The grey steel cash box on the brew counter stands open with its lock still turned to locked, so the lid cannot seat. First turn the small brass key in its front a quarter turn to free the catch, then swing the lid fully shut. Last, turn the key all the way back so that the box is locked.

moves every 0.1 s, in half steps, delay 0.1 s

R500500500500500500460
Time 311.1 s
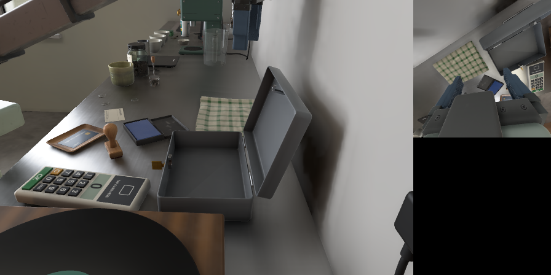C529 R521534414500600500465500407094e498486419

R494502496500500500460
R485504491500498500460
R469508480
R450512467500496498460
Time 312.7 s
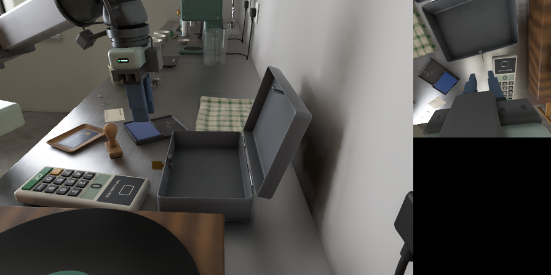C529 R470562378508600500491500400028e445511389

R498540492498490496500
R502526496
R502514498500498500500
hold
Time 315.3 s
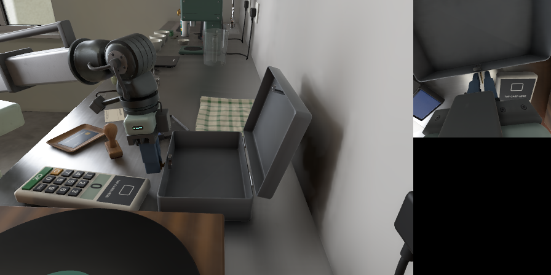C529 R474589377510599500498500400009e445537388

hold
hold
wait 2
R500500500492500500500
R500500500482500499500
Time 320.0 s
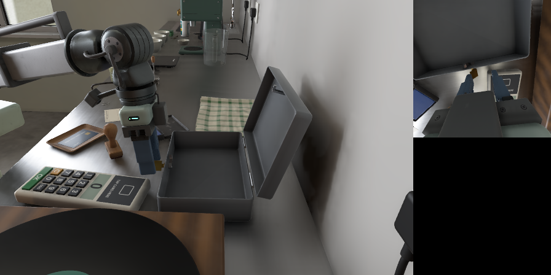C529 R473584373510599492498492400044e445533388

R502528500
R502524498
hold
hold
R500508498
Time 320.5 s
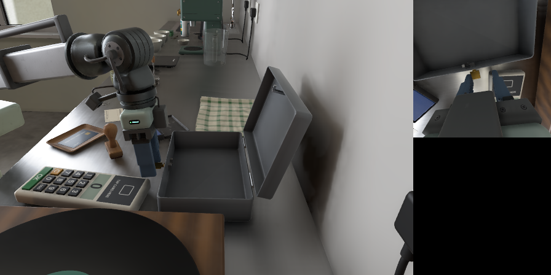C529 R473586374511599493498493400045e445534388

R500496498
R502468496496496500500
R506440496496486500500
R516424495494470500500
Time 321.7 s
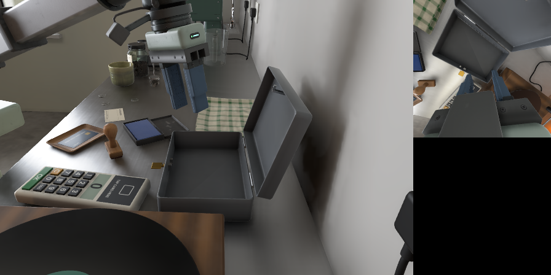C529 R495550370520598492572480434045e460504384

R589458489492440498500
R587468493492442498500
R584474495492446498500
R576484495492454498500
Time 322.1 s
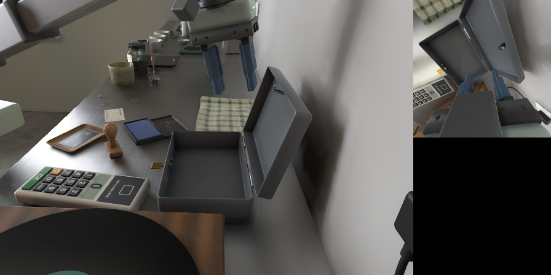C529 R514542368524597496593476472045e477496380

R570490496494462498500
R560496498496474498500
R548500499498486500500
R534502500
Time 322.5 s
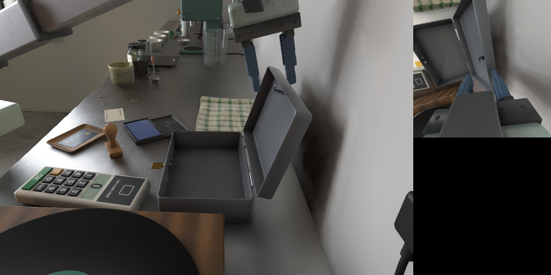C529 R528540367526597499596474497045e490493377

R522502499
hold
hold
hold
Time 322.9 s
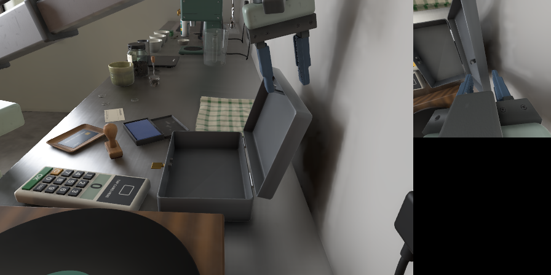C529 R532540367526597499597474498045e496493377

hold
R502510498
R506522498
R508534498
R508538498
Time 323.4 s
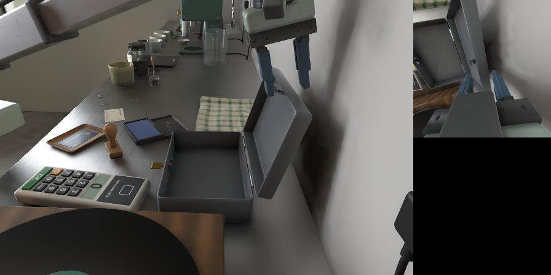C529 R533543367526597499597474498045e496495376

R496528500500500498500
R482514501500500496500
R470502500500500492500
R462496502500500492500
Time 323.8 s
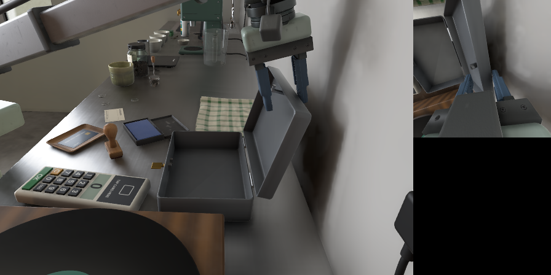C529 R532548367528596499596472498046e494500377

R448492501501500488500
R436492502499500484500
R424496503499500478500
R418502503500500474500
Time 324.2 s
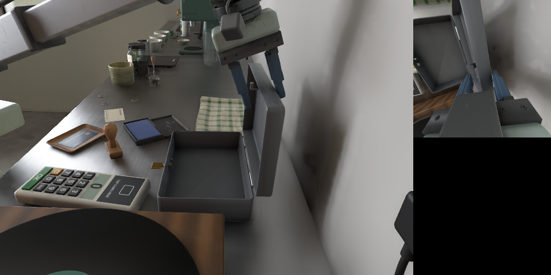C529 R522546367537593499593463498045e479501377

R414514503500500474500
R420528503499500476500
R426542501499500476500
R432550502499500478500
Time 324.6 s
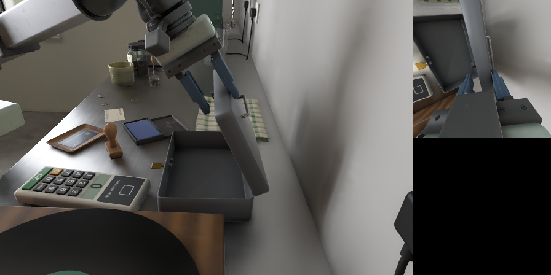C529 R504549368554584499584446498045e452509379

R440556500499500478500
R446562501499500478500
R458562501499500480500
R468554500501500484500
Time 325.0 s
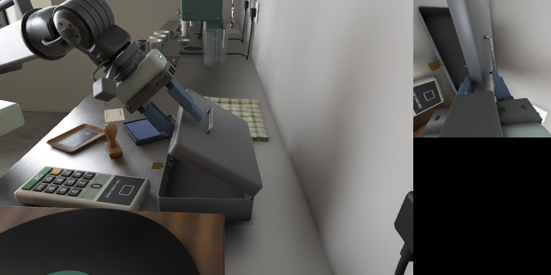C529 R491561368567574498574433499045e431526381

R480542501501500488500
R486534501501500490500
R490526501498500492500
R492520500
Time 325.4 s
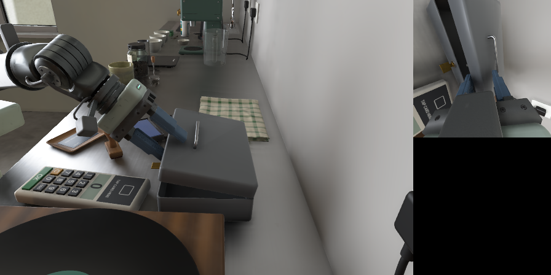C529 R486571368575566499566425498045e422539382

R496512500500502498500
hold
R500502500500500498500
R500500500
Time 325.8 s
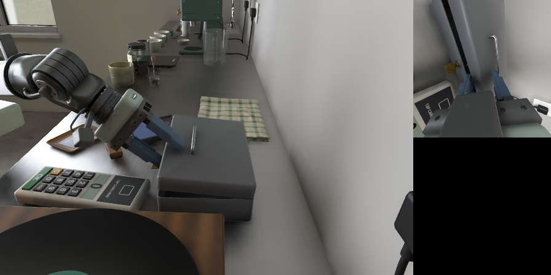C529 R485575368576565498565424498045e420542382

hold
hold
R500500500
R500502498
R500506498
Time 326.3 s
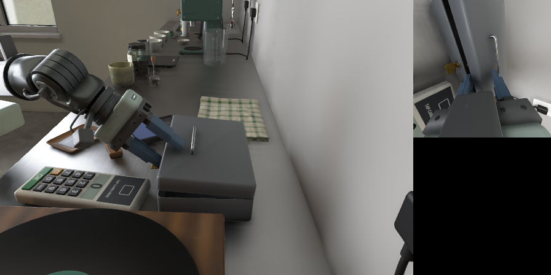C529 R485575368577564498564423499045e419543382

R498508498
R498508500
R498506500
R498504500
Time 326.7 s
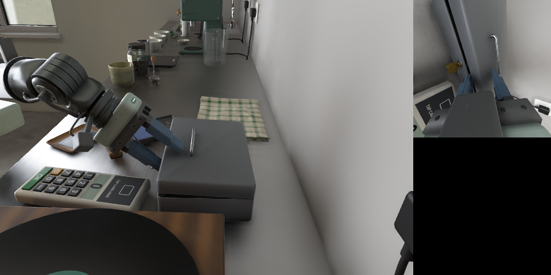C529 R484576368577564498564423498045e419544382

R498502500
R498502500
hold
R498502500
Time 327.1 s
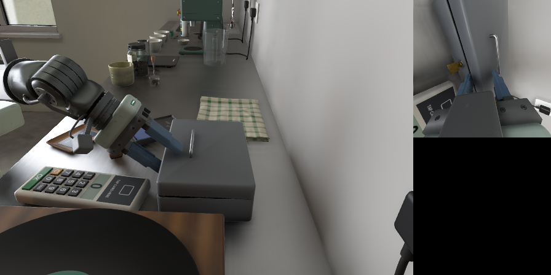C529 R484577368577564498564423498045e419545382

hold
R498502500
hold
R498502502
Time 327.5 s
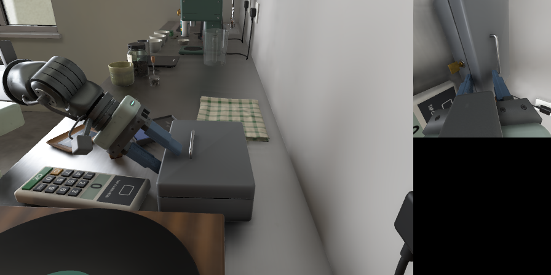C529 R484577368577564498564423498045e418545382

R498504502
R496506500
R494508500
R494506500
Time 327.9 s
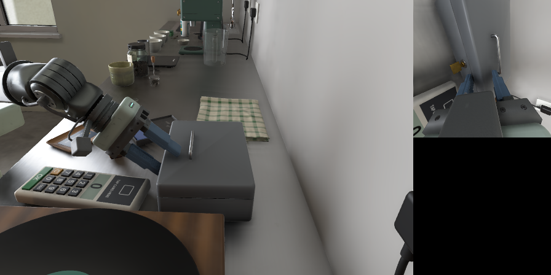C529 R483578368577564498564423498045e418546382

hold
hold
hold
R492494502
R482488505500504500500
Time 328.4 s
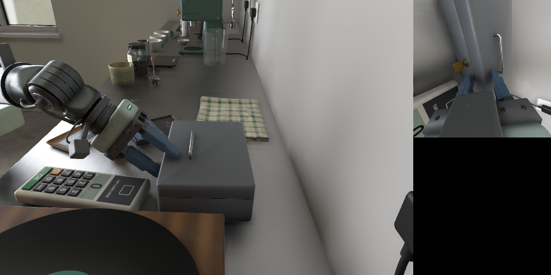C529 R482579368577564498564423498045e417546382

R475482509502520500500
R473482512506536502500
R477486517506550502500
R481490519506558502500
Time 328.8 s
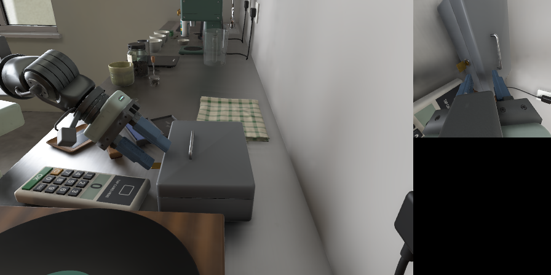C529 R478576370575565489564424488045e413543389

R485496519508560502500
R487500521508562502500
R491502521508562502500
R493506524508562502500
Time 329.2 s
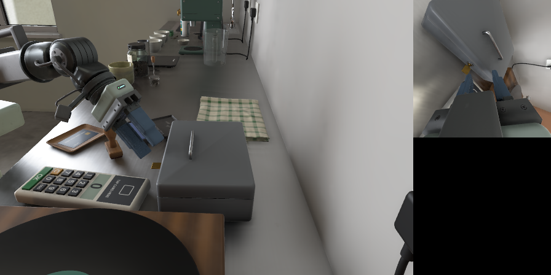C529 R474575374563568461553427458045e415541406

R495510522508564502500
R493512520508562502500
R495516516508560502500
R497518516506558502500
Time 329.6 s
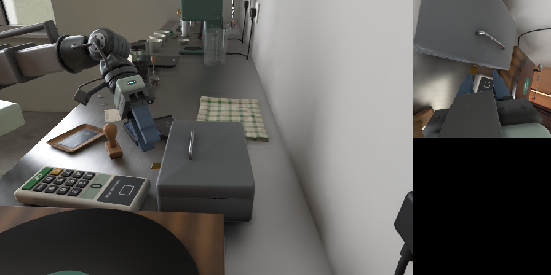C529 R472576379539571441529430434045e427541419

R499518510506548502500
R498514506506540500500
R498510502504526500500
R500508500502516502500
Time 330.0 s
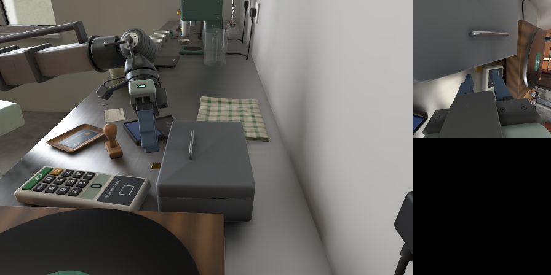C529 R472580381514574435504434425045e440542424

R500504500
R500502500500502500500
hold
hold
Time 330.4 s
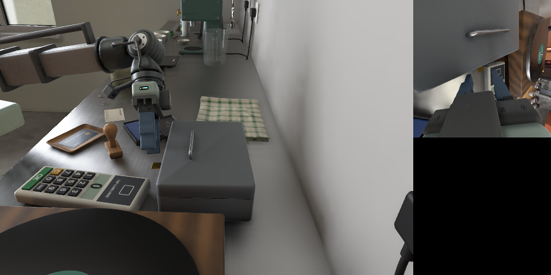C529 R472581381509575434498434425045e443543425

R502506496500500500479
R502512492
R505522484
R505526480
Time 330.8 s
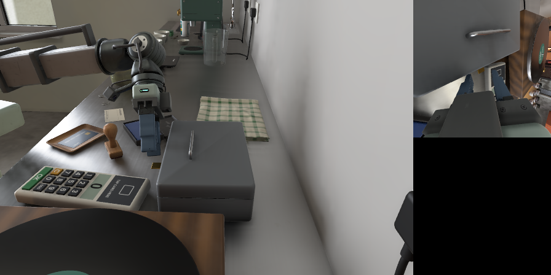C529 R472582381509575434498434425045e443544424

R505524480
R503520484
R503514488
R500510492
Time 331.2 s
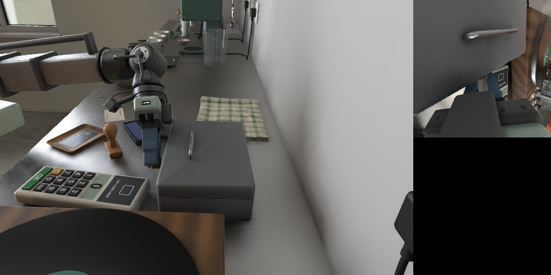C529 R473587377509575434498434425024e444548420

R500504496
hold
hold
R500500500500500500476
hold
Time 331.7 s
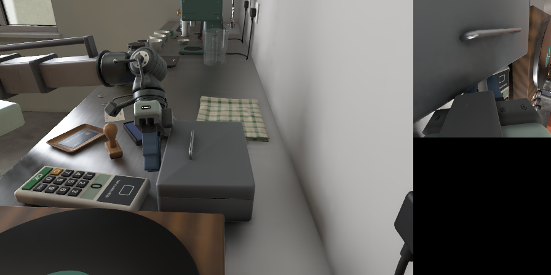C529 R473589375509575434498434425024e444549419

hold
hold
hold
hold
hold
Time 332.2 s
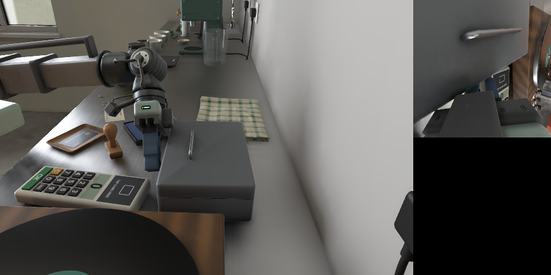C529 R473589375509575434498434425017e444549420

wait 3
R500500500508500498500
R500500502518500499500
R500502502528500500500
R500502502534500498500
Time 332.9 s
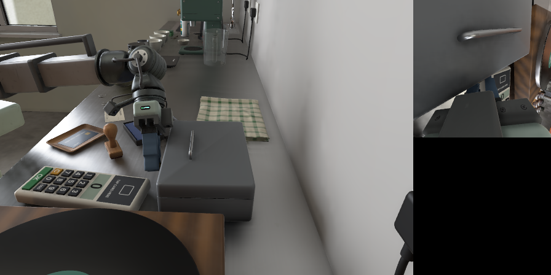C529 R473589376509579439498439421017e444547417

R500502502536500498500
R500502504538500498500
R500502504536500500500
R500502504536500500500
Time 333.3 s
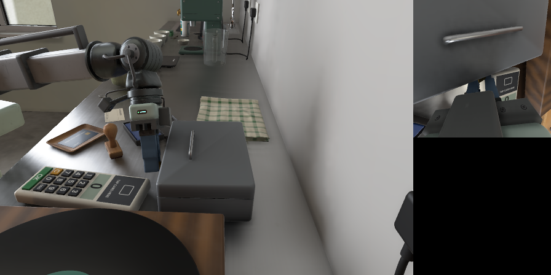C529 R473589376510592461498461408017e444541406

R500502504538500500500
R500502504538500498500
R500502502536500498500
R500500502536500500500
